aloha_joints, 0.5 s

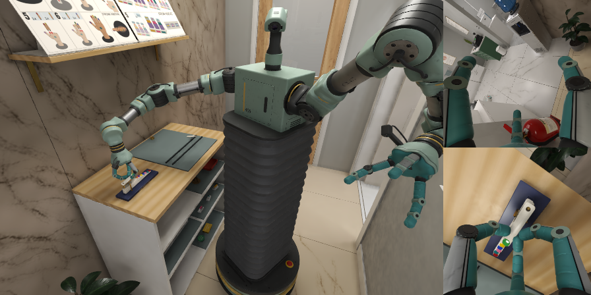R joints 78 41 -99 60 -105 85 -127, 577 -338 70, -6 14 -99, 48 -86 -15, 10, tips 0 -20 134, 10 7 130, -5 5 131. L joints 147 36 85 130 34 131 33, 250 524 392, 90 -13 -41, -26 -92 -30, 142, tips 0 82 147, 71 -41 147, -71 -41 147. Torso joints 498. Base. Camera 761 601 732, -53 -68 -51, -78 63 -1
[2.561, 0.624, 1.489, 2.264, 0.600, 2.288, 0.576, 1.00, 0.000, 0.082, 0.147, 0.071, -0.041, 0.147, -0.071, -0.041, 0.147, 1.362, 0.708, -1.729, 1.042, -1.832, 1.479, -2.211, 0.07, 0.000, -0.020, 0.134, 0.010, 0.007, 0.130, -0.005, 0.005, 0.131, 0.498, 0.000, 0.000, 0.000]

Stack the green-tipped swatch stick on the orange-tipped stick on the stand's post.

[2.561, 0.624, 1.488, 2.264, 0.600, 2.288, 0.576, 1.00, 0.000, 0.082, 0.147, 0.071, -0.041, 0.147, -0.071, -0.041, 0.147, 1.351, 0.703, -1.728, 1.033, -1.834, 1.466, -2.205, 0.00, 0.000, -0.016, 0.131, 0.009, 0.005, 0.130, -0.003, 0.002, 0.129, 0.498, 0.000, 0.000, 0.000]
